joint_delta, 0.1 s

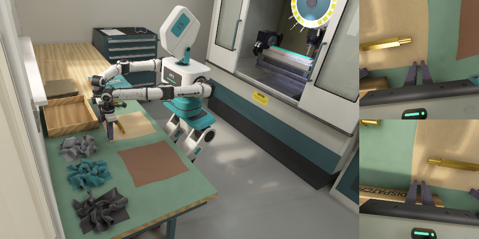R joints 92 10 -90 51 -88 91 -133, 598 -96 13, 0 0 -100, 10 99 0, 14. L joints 99 5 -111 40 111 -84 26, 621 106 13, 0 0 -100, 10 99 0, 14. Torso joints 228. Base. Camera 1026 1214 837, -54 -67 -51, -81 59 8

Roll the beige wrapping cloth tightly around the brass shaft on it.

R500499500499501500500499 L498497501492500498496499 B500500500
